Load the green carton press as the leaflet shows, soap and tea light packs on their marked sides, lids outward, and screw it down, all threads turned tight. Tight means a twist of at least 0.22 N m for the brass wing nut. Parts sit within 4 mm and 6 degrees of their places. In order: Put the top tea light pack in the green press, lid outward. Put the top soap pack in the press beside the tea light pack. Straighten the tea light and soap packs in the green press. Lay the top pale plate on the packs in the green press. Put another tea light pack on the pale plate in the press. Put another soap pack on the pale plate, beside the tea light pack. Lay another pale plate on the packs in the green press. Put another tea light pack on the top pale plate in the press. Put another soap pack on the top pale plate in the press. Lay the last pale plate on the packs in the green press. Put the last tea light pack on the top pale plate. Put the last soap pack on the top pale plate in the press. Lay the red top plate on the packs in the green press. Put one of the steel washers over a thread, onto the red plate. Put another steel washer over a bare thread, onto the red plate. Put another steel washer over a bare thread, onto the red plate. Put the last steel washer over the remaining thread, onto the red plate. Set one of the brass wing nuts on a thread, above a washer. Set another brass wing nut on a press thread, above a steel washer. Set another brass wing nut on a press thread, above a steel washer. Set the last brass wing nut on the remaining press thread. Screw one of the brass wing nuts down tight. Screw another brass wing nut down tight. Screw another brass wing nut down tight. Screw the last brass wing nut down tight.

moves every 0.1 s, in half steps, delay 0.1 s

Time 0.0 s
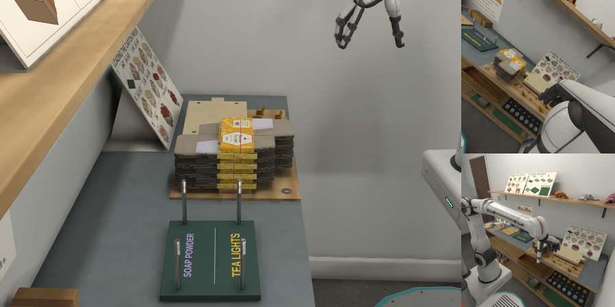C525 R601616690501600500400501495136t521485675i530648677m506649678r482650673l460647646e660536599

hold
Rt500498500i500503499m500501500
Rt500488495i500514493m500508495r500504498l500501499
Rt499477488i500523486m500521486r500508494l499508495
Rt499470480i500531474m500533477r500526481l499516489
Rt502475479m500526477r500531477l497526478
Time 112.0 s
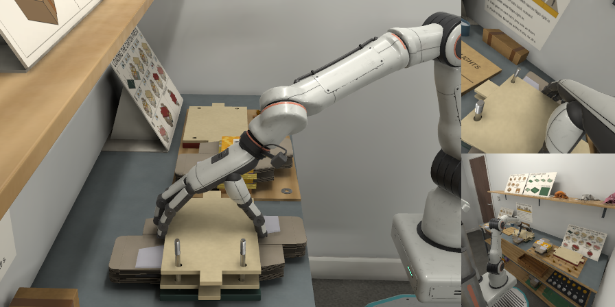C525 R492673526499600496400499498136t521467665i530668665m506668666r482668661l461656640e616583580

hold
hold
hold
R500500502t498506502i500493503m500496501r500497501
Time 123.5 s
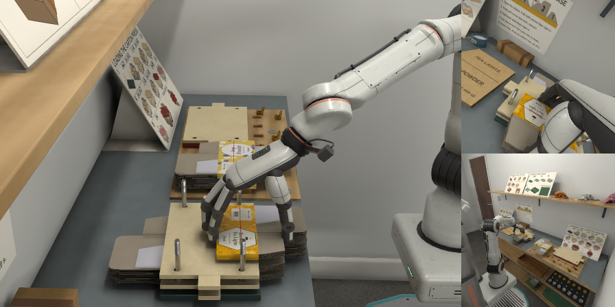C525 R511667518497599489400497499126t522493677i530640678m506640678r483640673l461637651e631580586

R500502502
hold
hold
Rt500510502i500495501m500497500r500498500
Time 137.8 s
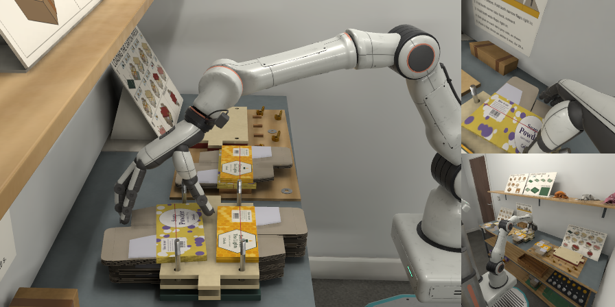C525 R468666538508598481401506488136t522481674i529652676m506653676r482653671l460650644e596592583

R517496502
R519496501
R519498501
hold
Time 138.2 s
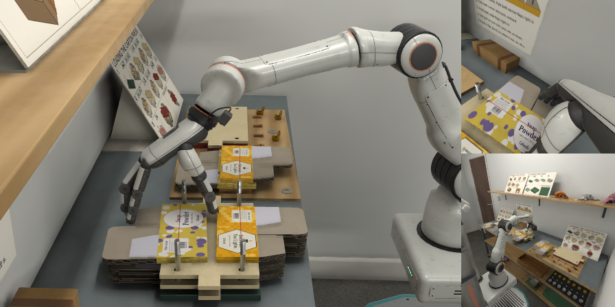C525 R471666538508598481401506488136t521482674i529652676m506653676r482653671l460650644e599590583

hold
hold
R507498502
R513498501
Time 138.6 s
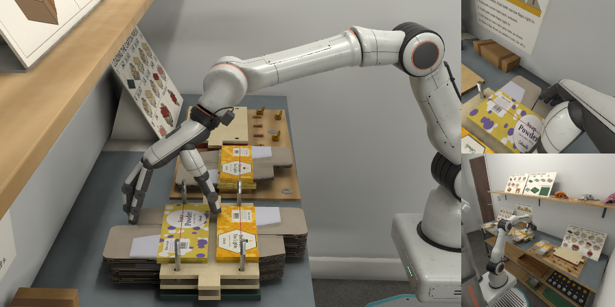C525 R473666538509598481401506488136t521481674i529652676m506653676r482653671l460650644e600590583

R515498500
R513498501
R509498502i501499500
hold
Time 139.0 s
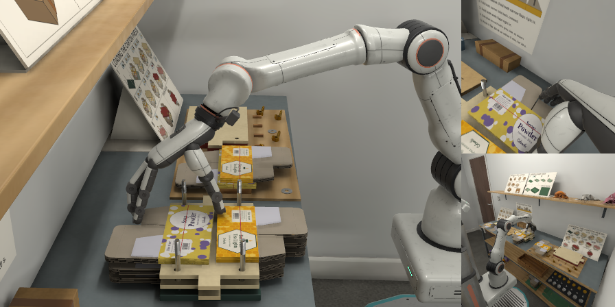C525 R475666538508598481401506488136t521482674i530652675m506653676r482653671l460650644e602588584

R502498501
Ri500499500
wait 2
R504498501
R506498500
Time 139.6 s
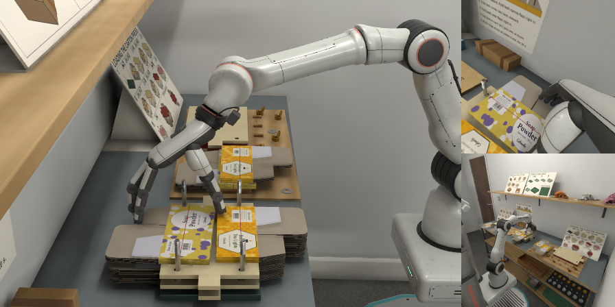C525 R475666538508598481401506488136t521482674i530652675m506653676r482653671l460650644e602588584

hold
hold
R502498501
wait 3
R499480502
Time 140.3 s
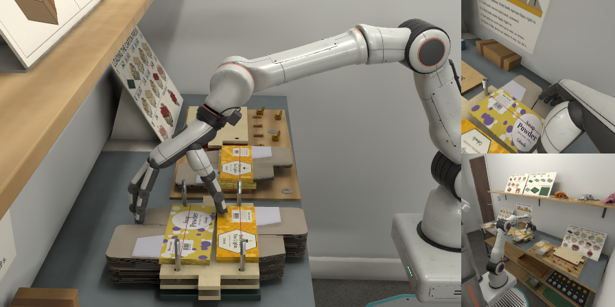C525 R475666538508598481401506488136t521482674i530652675m506653676r482653671l460650644e603588584

R494458501
R496434501
R499424502
R500430502
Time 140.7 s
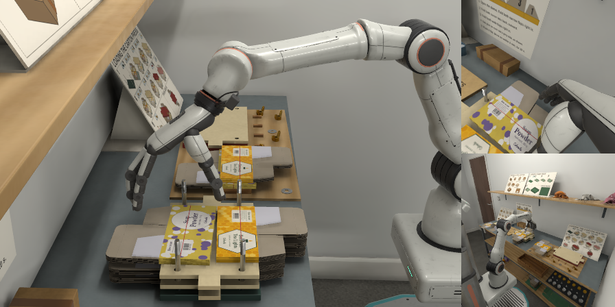C525 R474653538508598481401506489136t521482674i530651675m506653676r482653671l460650644e602588584

R502452501
R502476501
R500492502
hold
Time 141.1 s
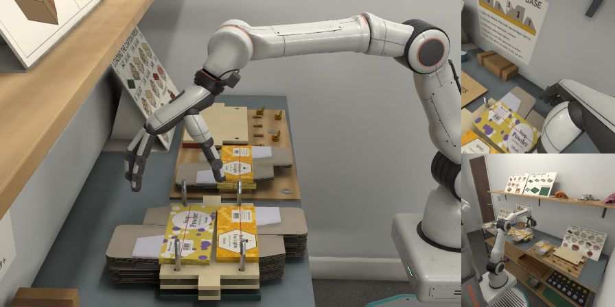C525 R474647538508598481401506488136t521482674i530651675m506653676r482653671l460650644e602588584

hold
R507498529t500497498i500503498m500502498r500503499l500503498
R509500560502500500500t500491495i500509495m500508495r500508495l501507495
R512498588502502501500t500486492i500515491m500511492r500512492l501511491
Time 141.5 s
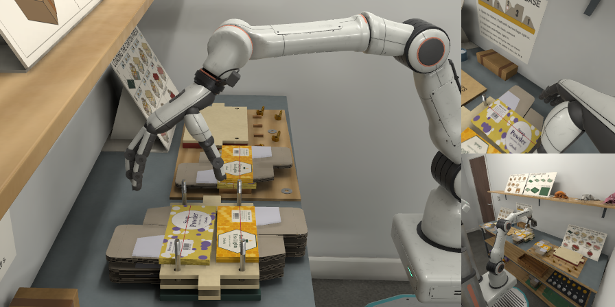C525 R475647544509598482401507488136t521478672i530655673m506655674r482656669l460653642e604587586

R514498602502502501500t501483490i500512492m500516488r500515489l500514488
R515498608502502501500t501486492i500514489m500513489r500509492l499510491
R515500610504504501500t498493496i500509493m500509493r500509493l498508492
R515500608t499496497i500505495r500505496
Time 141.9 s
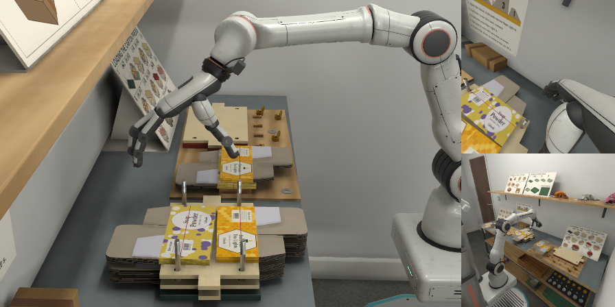C525 R478647567507598483401505491136t522460662i530672661m506672661r482671658l460667630e610584592

R514500604504502501500l499503498
R515500608506502500500i500500499
R514498606
R515500608504504501500
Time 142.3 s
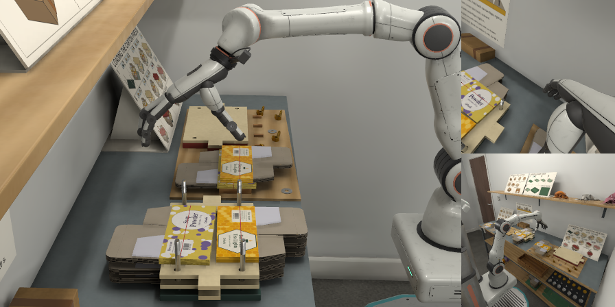C525 R480648591506599485400505492136t521458660i530673659m506673661r482674655l459670627e613584596

R514500604504504501500
R514498604504504501500
R513500608504502501500
R514500606506502500500
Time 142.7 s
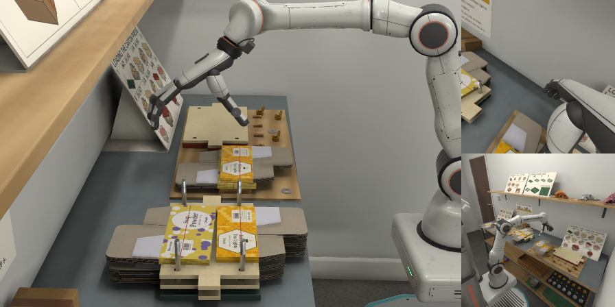C525 R483648611504599487400503494136t521458660i530673659m506673661r482674655l459670627e613583600

R514500606
R514500604504504501500
R514500606504504501500
R514498606504504501500
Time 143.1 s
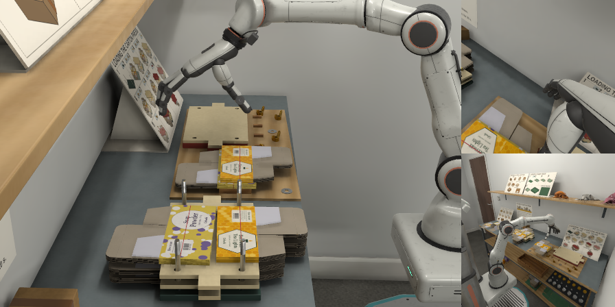C525 R486648638503599490400503497136t521458660i530673659m506673661r482674655l459670627e611585607

R514500604504504501500
R514500604504502501500
R514502606504502501500
R514508606504504501500
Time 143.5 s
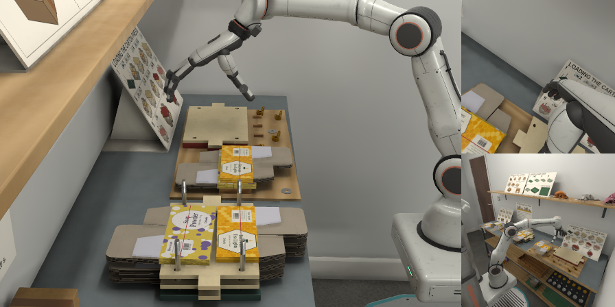C525 R488648659502600492400502498136t521458660i530673659m506673661r482674655l459670627e608588613

R513516600504504501500
R512534596504502501500
R511554586504502501500
R510570574
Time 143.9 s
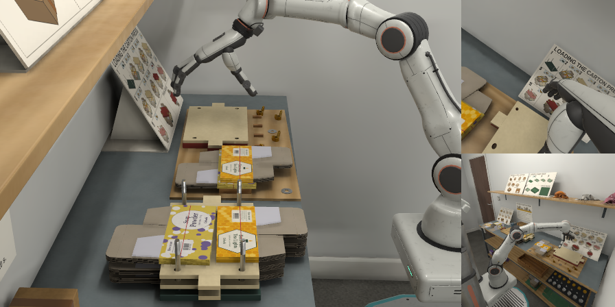C525 R491656683501600494400501500136t521458660i530673659m506673661r482674655l459670627e603595626

R510578564
R507564546
R506546532
R504520516502502501500
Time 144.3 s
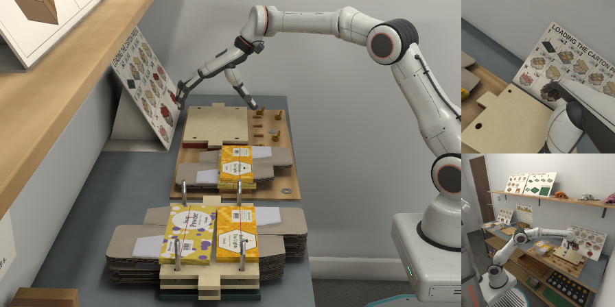C525 R492671695502600494400502500136t521458660i530673659m506673661r482674655l459670627e600599632

hold
R501496498502500501500
hold
R501500496
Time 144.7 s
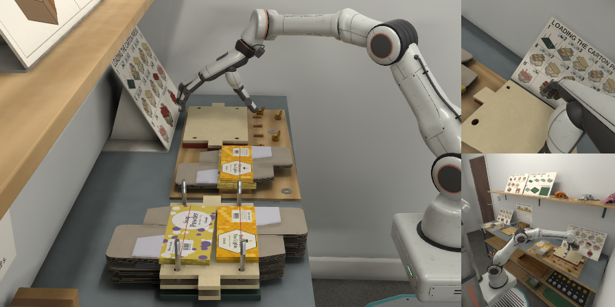C525 R492672695501600495400501501136t521458660i530673659m506673661r482674655l459670627e600599632

R500512494
R499528490500500502500
R502536491
R503532495
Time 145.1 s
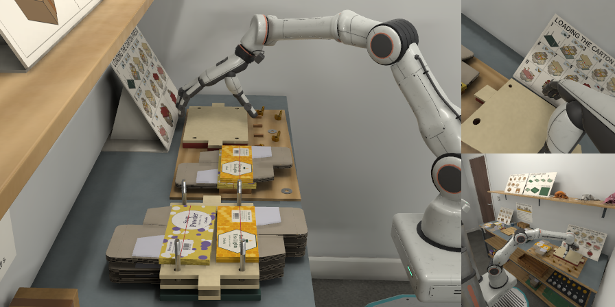C525 R492676694500600496400500501136t521458660i530673659m506673661r482674655l459670627e600599632

R501526498
R501522498
R501512498
R502502500
